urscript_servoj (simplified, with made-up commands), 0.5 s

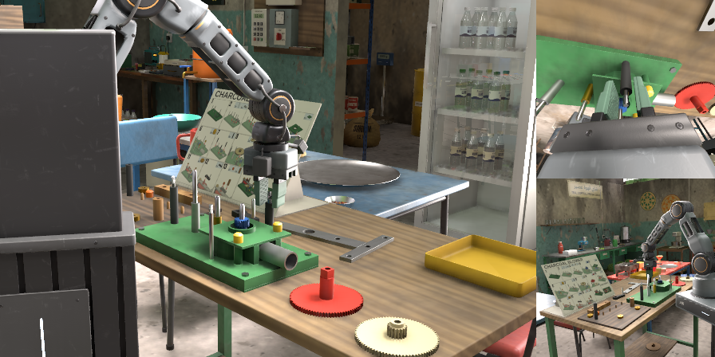R joints 76 23 112 -1 46 -35, 163 -404 114, -1 0 -100, -64 -77 0, 26. Torso joints 474. Base. Camera -1087 -109 474, 95 -22 -24, -22 -97 1
servoj([1.3182, 0.3935, 1.9567, -0.0118, 0.7969, -0.6152])
rq_move(184)
set_torso([0.474])
set_base([0.000, 0.000, 0.0000])

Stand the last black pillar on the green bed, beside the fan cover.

servoj([1.1512, 0.2552, 1.9611, -0.0090, 0.9322, -0.4510])
rq_move(151)
set_base([0.000, 0.000, -0.0002])
